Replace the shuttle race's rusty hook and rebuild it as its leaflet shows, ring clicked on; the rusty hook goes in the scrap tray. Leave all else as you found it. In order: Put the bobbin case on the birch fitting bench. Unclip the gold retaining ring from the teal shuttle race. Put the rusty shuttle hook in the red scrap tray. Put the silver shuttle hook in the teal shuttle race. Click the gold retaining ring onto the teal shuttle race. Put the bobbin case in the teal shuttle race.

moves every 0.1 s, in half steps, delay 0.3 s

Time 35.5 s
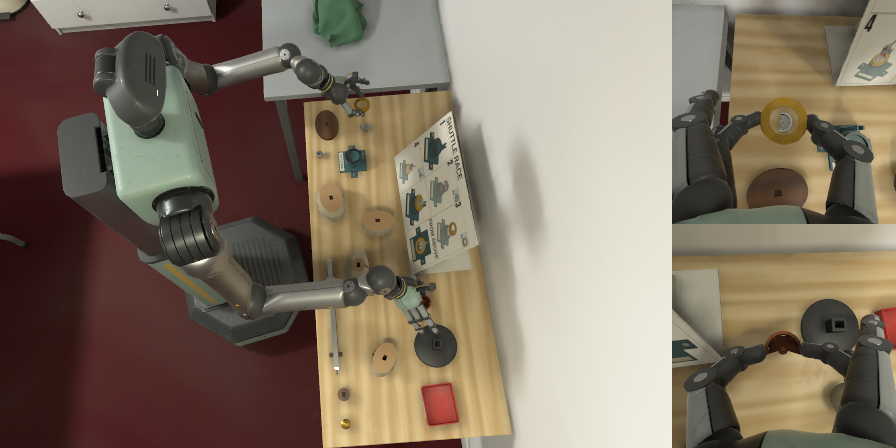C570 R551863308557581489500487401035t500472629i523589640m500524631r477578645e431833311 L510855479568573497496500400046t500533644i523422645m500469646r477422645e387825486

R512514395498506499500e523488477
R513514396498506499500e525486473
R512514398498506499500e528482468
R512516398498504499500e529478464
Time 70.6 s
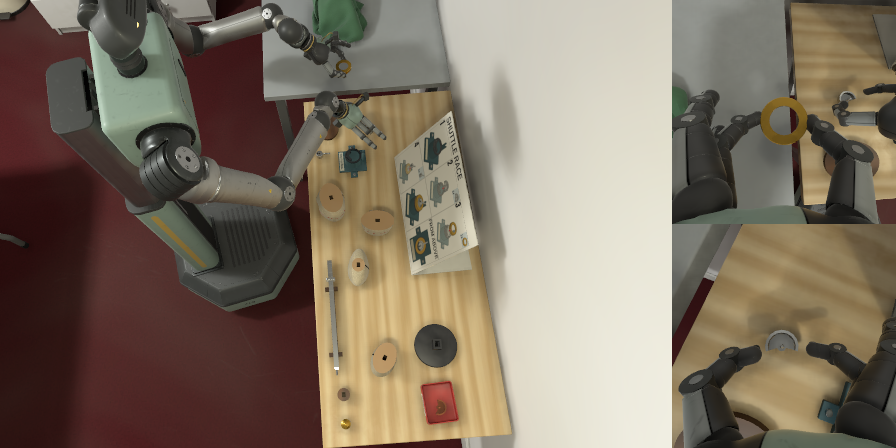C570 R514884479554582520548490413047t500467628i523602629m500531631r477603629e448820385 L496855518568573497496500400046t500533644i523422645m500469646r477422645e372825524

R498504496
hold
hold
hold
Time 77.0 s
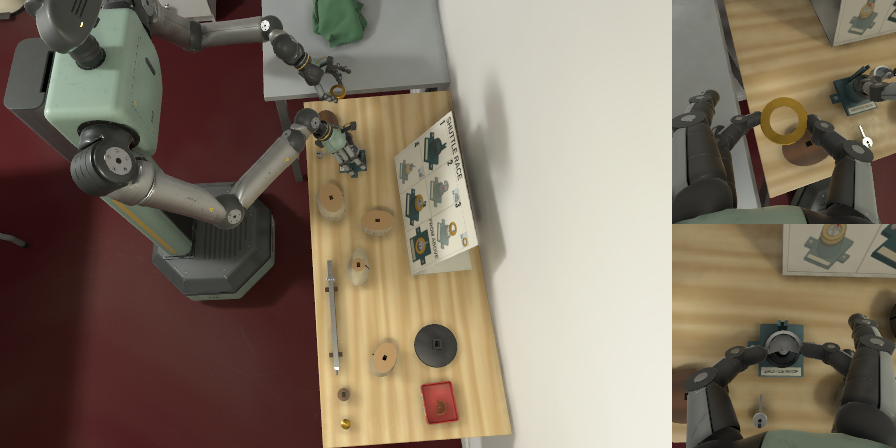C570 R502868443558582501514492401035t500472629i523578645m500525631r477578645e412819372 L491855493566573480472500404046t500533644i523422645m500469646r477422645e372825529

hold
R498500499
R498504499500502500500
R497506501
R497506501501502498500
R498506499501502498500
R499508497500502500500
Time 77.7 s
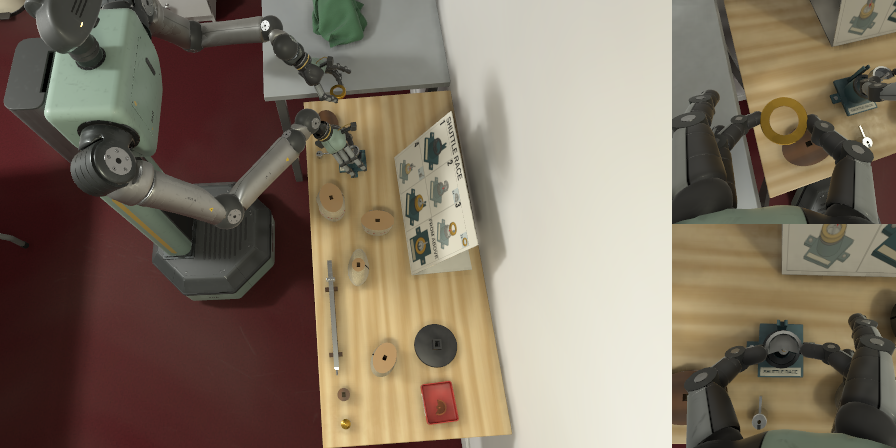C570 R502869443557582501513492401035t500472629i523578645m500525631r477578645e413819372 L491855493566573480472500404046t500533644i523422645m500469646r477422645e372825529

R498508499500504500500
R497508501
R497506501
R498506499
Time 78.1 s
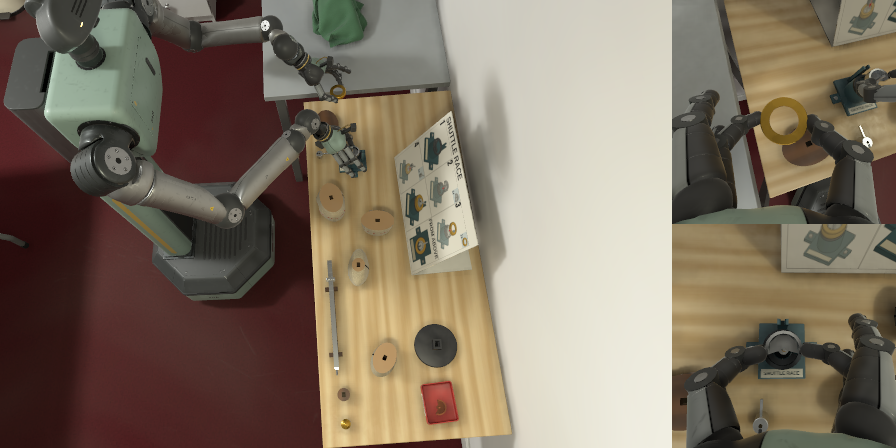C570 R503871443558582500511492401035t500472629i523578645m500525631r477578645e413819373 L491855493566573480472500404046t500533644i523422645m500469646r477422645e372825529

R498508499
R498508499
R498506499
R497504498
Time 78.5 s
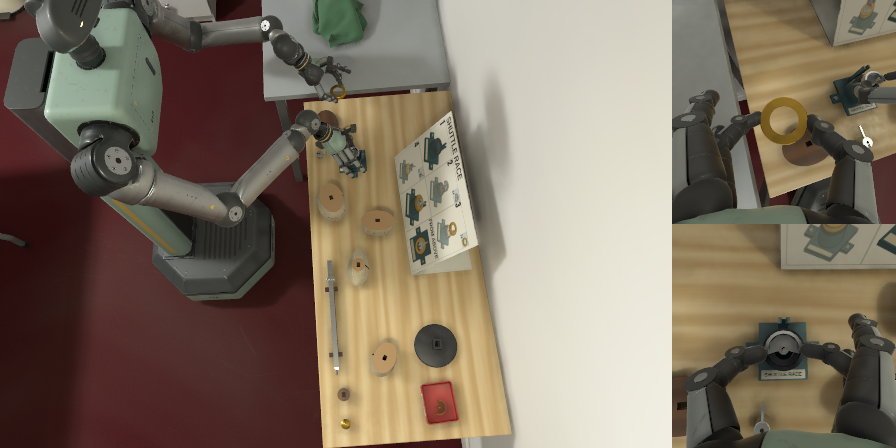C570 R503873444558582499510492401035t500472629i523578645m500525631r477578645e413819373 L491855493566573480472500404046t500533644i523422645m500469646r477422645e372825529

R497504498
R499504497500502500500 Lt500468489m500548476
R499504497
R498504499
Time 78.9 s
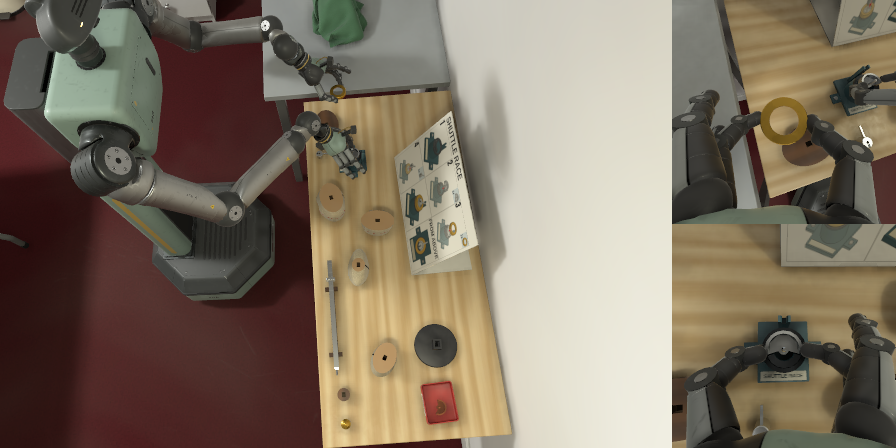C570 R502875444558582500510492401035t500472629i523578645m500525631r477578645e413819373 L491855493566573480472500404046t500533644i523422645m500469646r477422645e372825529

R497504498
R498504499t500507497i500499500m500488495
R498504499t500504498m500492497
R498498499t500505498m500491497
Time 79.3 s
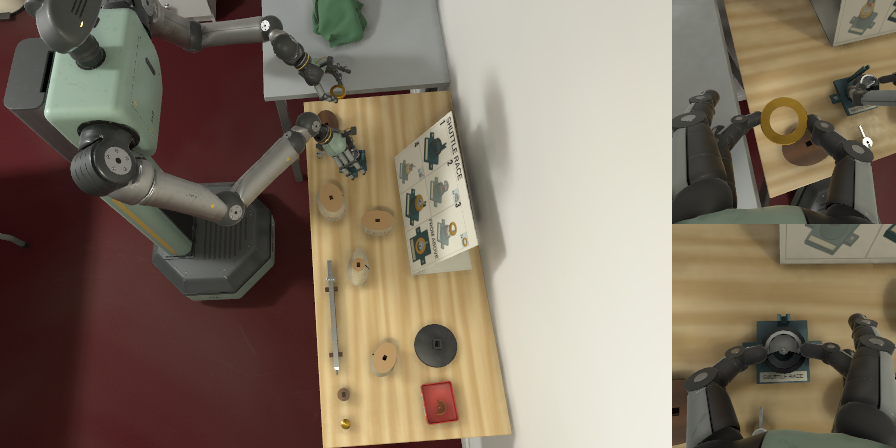C570 R502876444558582499509492401035t500472629i523578645m500525631r477578645e413819374 L491855493566573480472500404046t500533644i523422645m500469646r477422645e372825529

Rm500490496
hold
hold
hold
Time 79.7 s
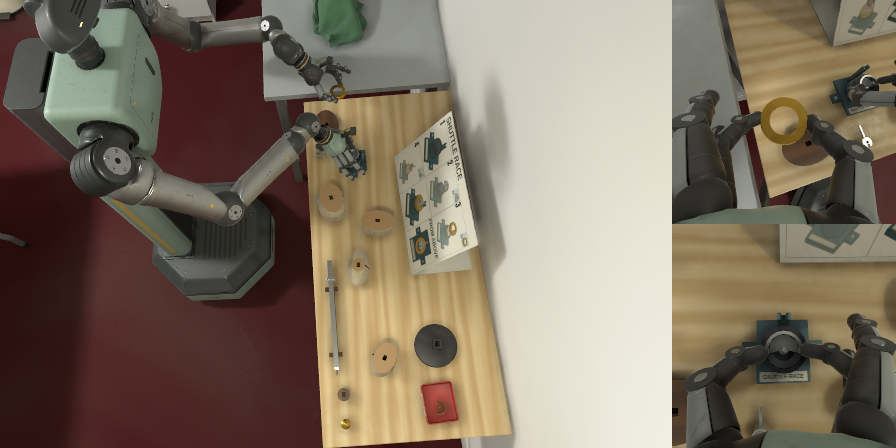C570 R502876444558582499509492401035t500472629i523577645m500525631r477578645e413819374 L491855493566573480472500404046t500533644i523422645m500469646r477422645e372825529

hold
Rt500504499m500493498
Rt500501499m500497499
Rt500499500m500501500
hold
Rt500498500
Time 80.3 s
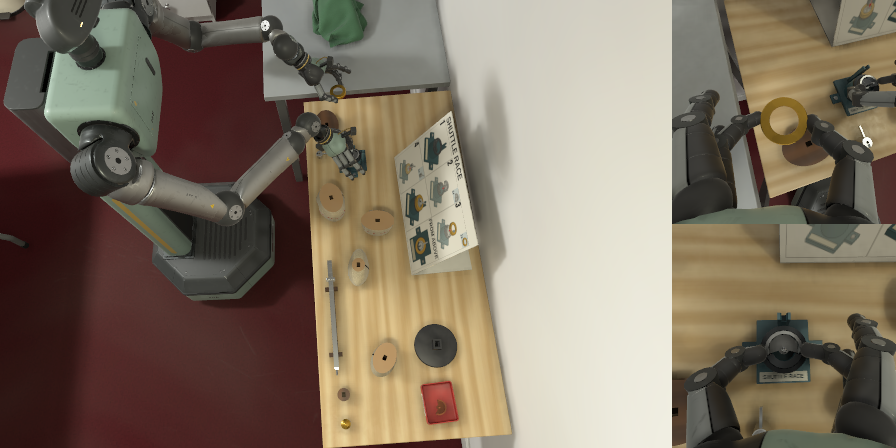C570 R502876444558582499509492401035t500472629i523577645m500525631r477578645e413819374 L491855493566573480472500404046t500533644i523422645m500469646r477422645e372825529

Rm500502500
Rt500496500i500502499m500504500r500502499
Rt500496500i500512494m500505500r500513493
Ri500517491r500516491
Ri500516490r500515491
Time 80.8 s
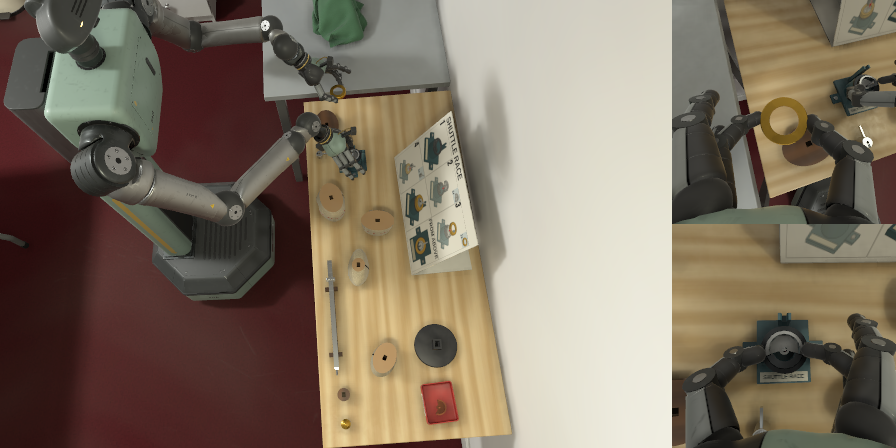C570 R502876444558582499509492401039t500470628i523577645m500527631r477578645e413819374 L491855493566573480472500404046t500533644i523422645m500469646r477422645e372825529

Ri500513491r500513491
Ri500510492r500510492
R498496499r500507494
R498488499
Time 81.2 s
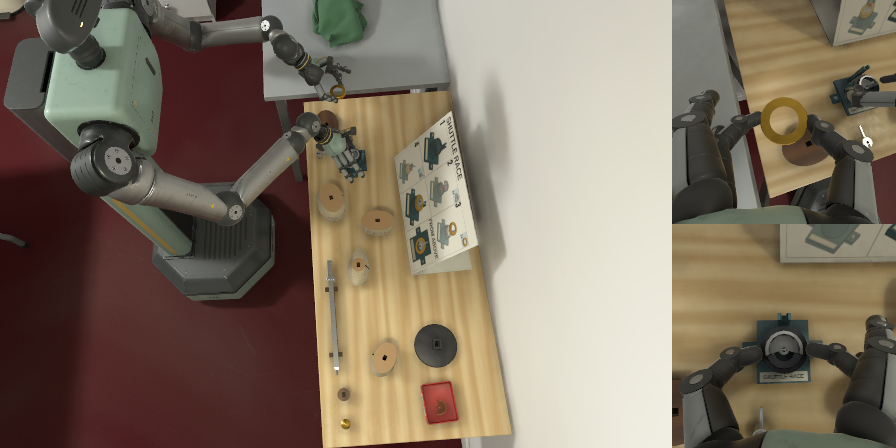C570 R502876444558582499509492401046t500467628i523595635m500531631r477595635e413819374 L491855493566573480472500404046t500533644i523422645m500469646r477422645e372825529

R498478496i500502498r500504496
R498464487501496498500
R499454474503492499500 L498498496
R502448450504488498500r500503498 L499496486
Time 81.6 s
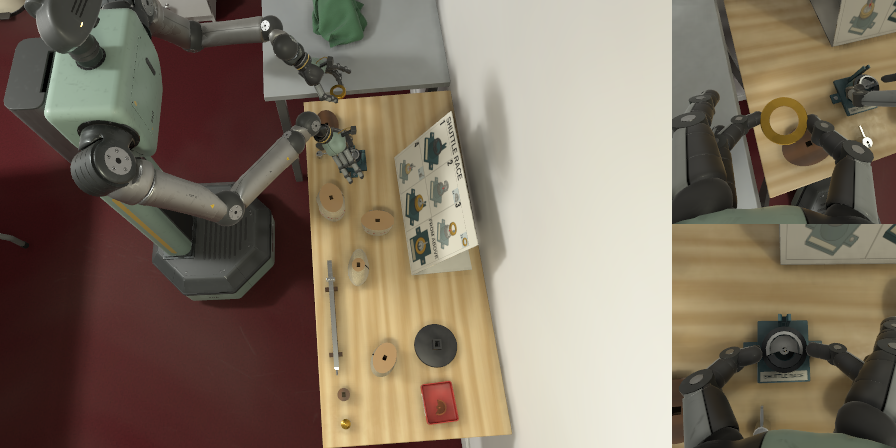C570 R502874444558582499510492401046t500467628i523602630m500531631r477600632e413819373 L491855493566573480472500404046t500533644i523422645m500469646r477422645e372825529

R504446430506482494500 L503496472500498500500
R506448420507476492500r500503497e453524446 L510496448502496501500
R506450413509470493500r500501499e446526461 L515500425501496503500
R507456411510468492500 L518500408502496504500
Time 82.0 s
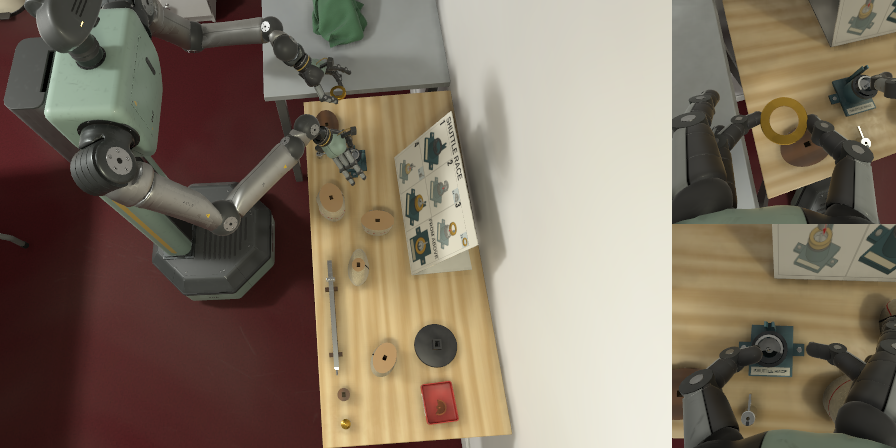C570 R503864434559580507519494402046t500467628i523602629m500531631r477601630e407823364 L491855490566573481472500404046t500533644i523422645m500469646r477422645e373826528

R506464408508470491500 L521502396502494504500
R505476414506476494500 L521508391502492504500e551500458
R504486423504484498500 L521518396501492503500e555492467
R504492442504490498500 L520530405501494503500e553488474
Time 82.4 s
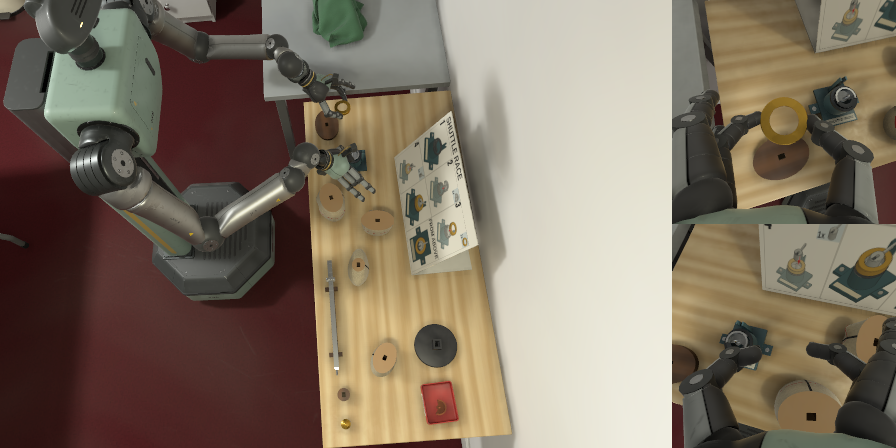C570 R505854416561575525540499408046t500467628i523602629m500531631r477602629e396828357 L496855471564575484476500403046t500533644i523422645m500469646r477422645e381829517

R502496462503494499500 L515538416e547486477
R501498479500496500500 L511532439e535490481
R500498488 L506526459e524492484
R499498495500498500500 L502516478500498500500e514496488
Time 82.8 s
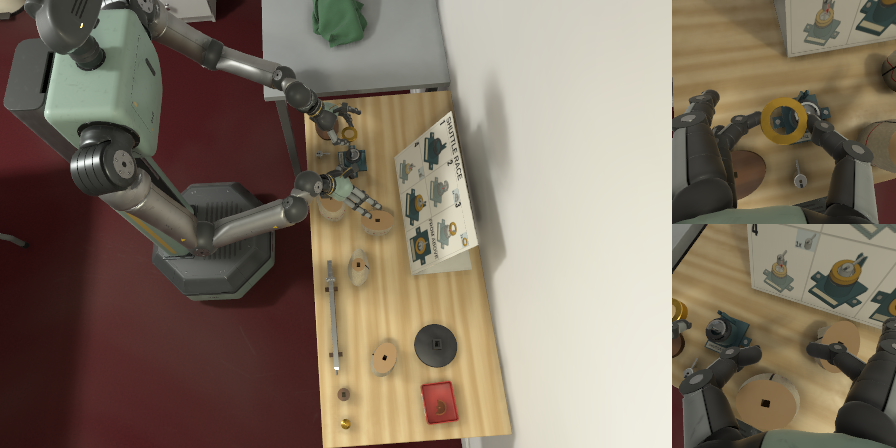C570 R506852403559573533548500413046t500467628i523603629m500531631r477602629e395828355 L500862451563577488480501402046t500533644i523422645m500469646r477422645e392826511

L499508486e511498490
R498498499 L501502491
hold
hold
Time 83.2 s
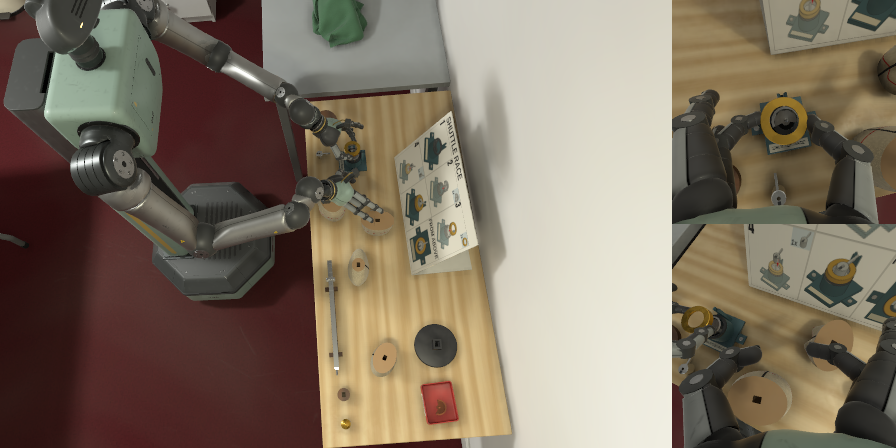C570 R506852401559573534550500413046t500467628i523603629m500531631r477602629e395828354 L502866444563577488481501402046t500533644i523422645m500469646r477422645e396825508

L497498501
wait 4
L498498503
R498496503
hold
R497498501
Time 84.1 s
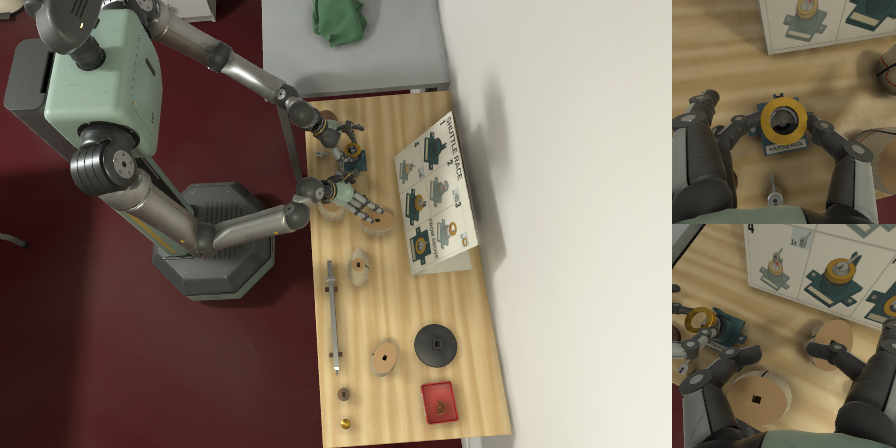C570 R507852401559573534550500413046t500467628i523603629m500531631r477602629e395828354 L502866444563577488481501402046t500533644i523422645m500469646r477422645e396825508

hold
Rt500504501m500498500 L498500499
Rt500507501m500495500 L500506500
Rm500495500 L500512500
Rt500505500m500495500 L500516500
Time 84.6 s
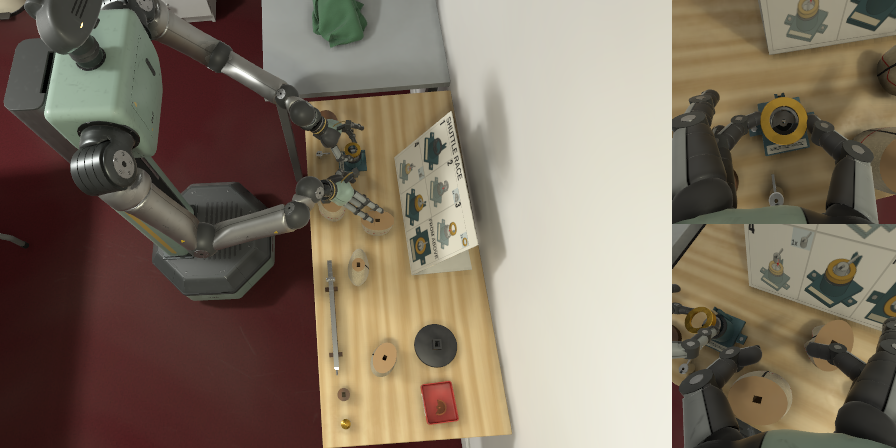C570 R506852401559573534550500413046t500467628i523603629m500531631r477602629e395828354 L502866444563577488481501402046t500533644i523422645m500469646r477422645e396825508

Rt500500499m500498499 L498516499
Rt500502499i500497502m500495498r500498502 L498512499
Rt500501500i500501500m500498500r500501500 L498506499
Rt500500499i500500501m500497500r500499500 L497502501
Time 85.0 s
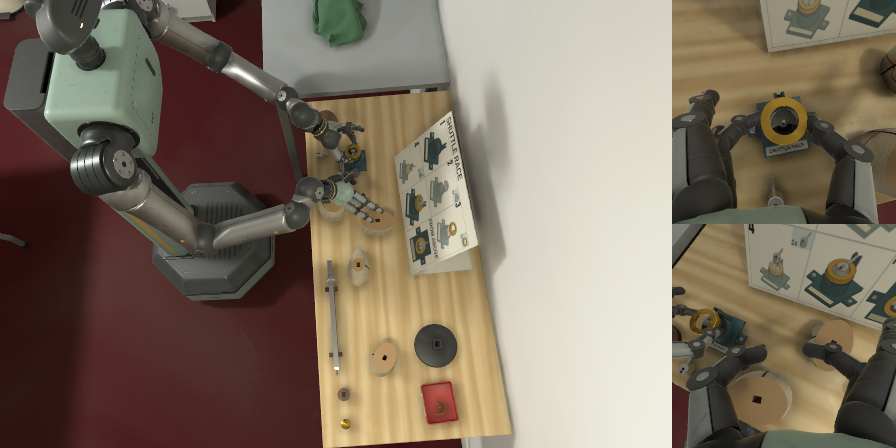C570 R506852401559573534550500413036t500473629i523603629m500527631r477602629e395828354 L502869444563577488481501402046t500533644i523422645m500469646r477422645e396825508

Rt500503498i500498502m500493498r500498502 L497502501
Rt500499500i500499500m500500501r500501499
Rt500500501i500501499m500502501r500504496
Rr500503497
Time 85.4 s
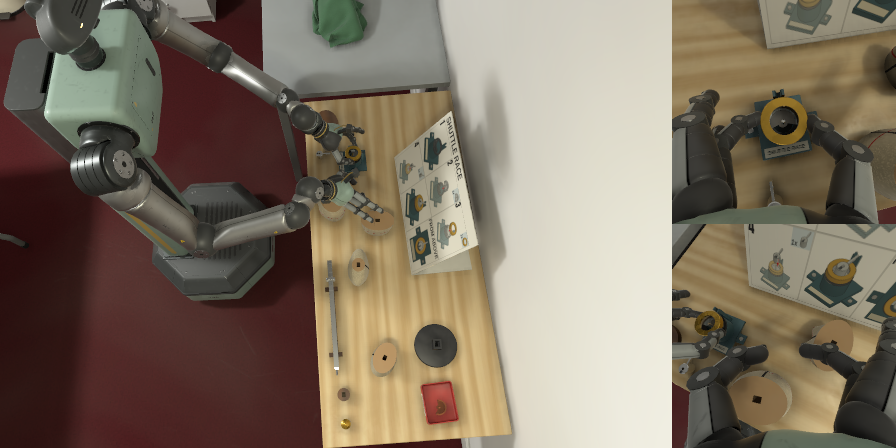C570 R506852401559573534550500413031t500474628i523603629m500523630r477601631e395828354 L502871443563577488481501402046t500533644i523422645m500469646r477422645e396825508

Ri500504496r500503497
Ri500504497r500504496
Rr500504496
hold
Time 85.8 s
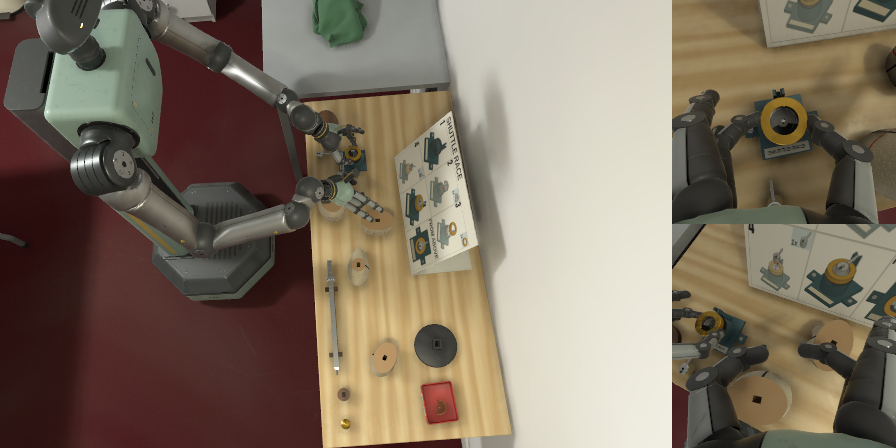C570 R506852401559573534550500413031t500474629i523600631m500523630r477600632e395828354 L502872443563577488481501402046t500533644i523422645m500469646r477422645e396825508

Ri500501499
hold
L497500501
L497502501
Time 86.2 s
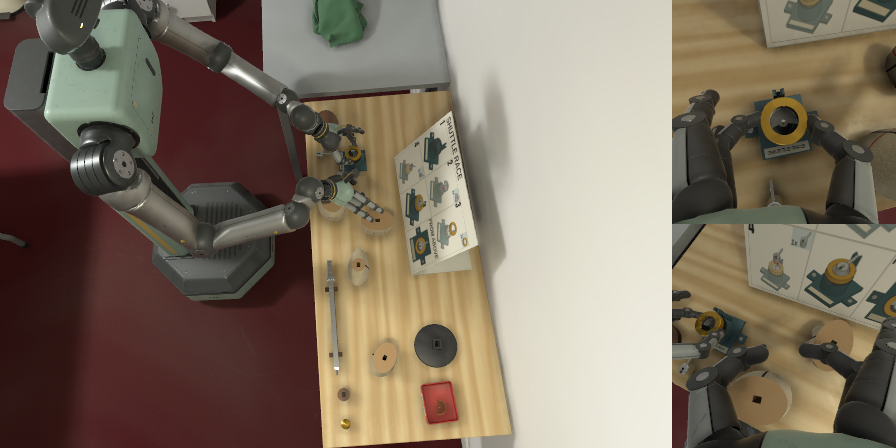C570 R506852401559573534550500413031t500474629i523603629m500523630r477600632e395828354 L502872443563577488481501402046t500533644i523422645m500469646r477422645e396825508

L499504502
L499504502
L497504501
L497504501
L497504501
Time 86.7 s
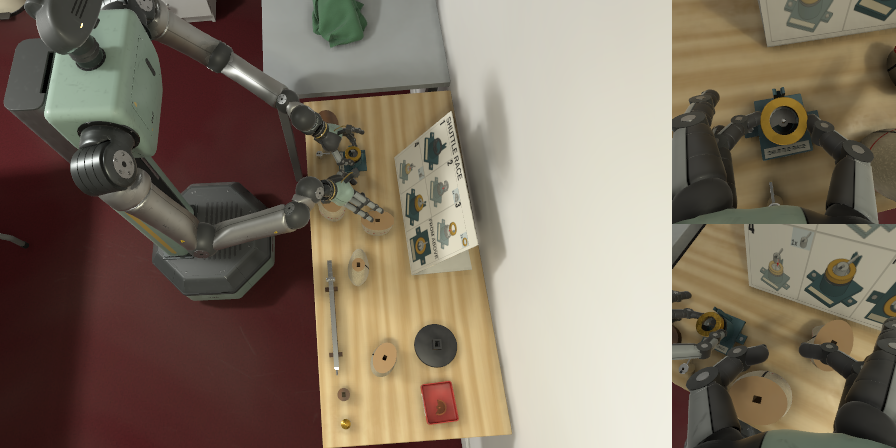C570 R506852401559573534550500413031t500474629i523603629m500523630r477600632e395828354 L502873444563577488481501402046t500533644i523422645m500469646r477422645e396825508

L497504501
L497506501
L497508501
L499498502500500500500
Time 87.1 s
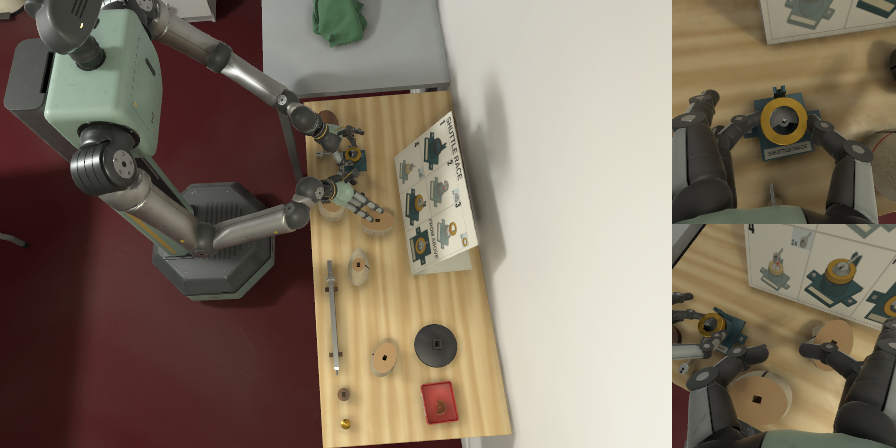C570 R506852401559573534550500413031t500474629i523603629m500523630r477600632e395828354 L502874444563577488481500402046t500533644i523422645m500469646r477422645e396825508

L497498501
hold
hold
hold
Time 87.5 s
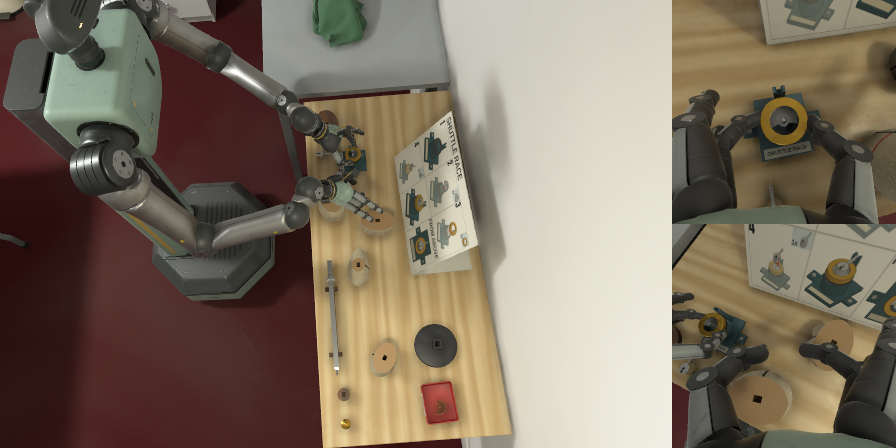C570 R506852401559573534550500413031t500474629i523603629m500523630r477600632e395828354 L502874444563576488481500402046t500533644i523422645m500469646r477422645e396825508

hold
Lt500472491m500542481
Lt500488497m500519495
Lt500501500m500500501
hold
Lt500501500m500500499
Lm500500499
Lt500502500m500499500
Lt500503500m500497500
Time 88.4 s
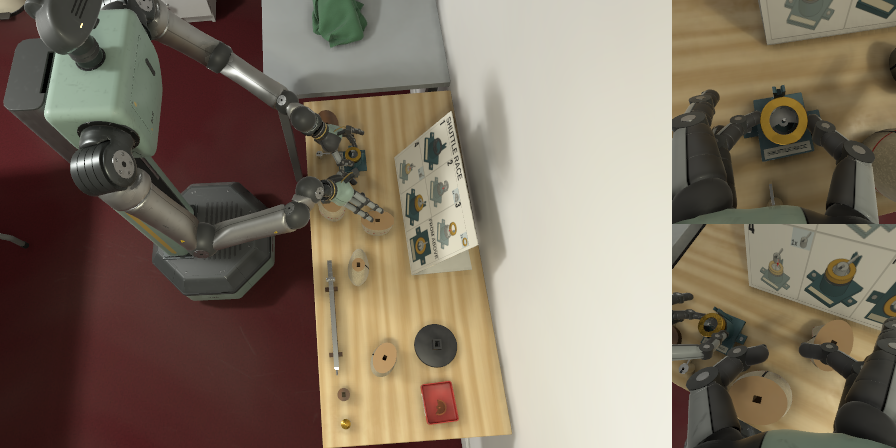C570 R506852401559573534550500413031t500474629i523603629m500523630r477600632e395828354 L502874444563577488481500402051t500535644i523422645m500467646r477422645e396825508

Lt500503500
hold
Li500490495m500499500r500490495
L500490500i500486492r500486492
L499480502i500486492r500486492
L497476501i500487491r500487491
L497476501i500490493r500490493
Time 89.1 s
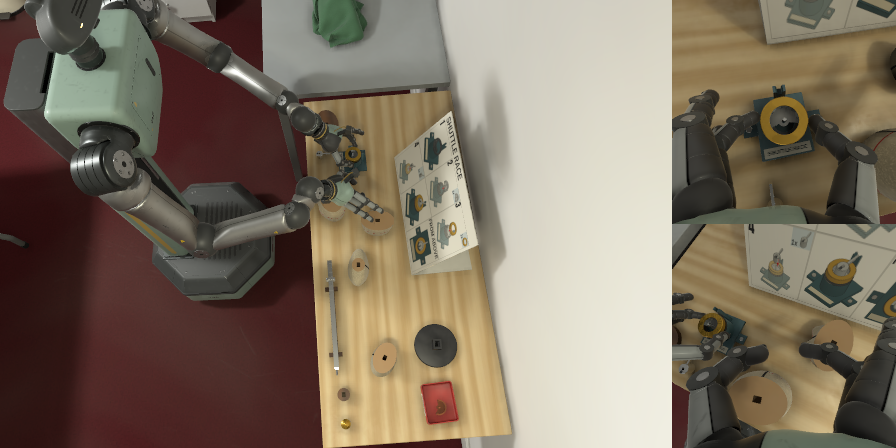C570 R506852401559573534550500413031t500474629i523603629m500523630r477600632e395828354 L502874444563577488481500402057t500538644i523417643m500464646r477417643e396825508

L497482501i500492494r500492494
Li500494495r500494495
hold
hold
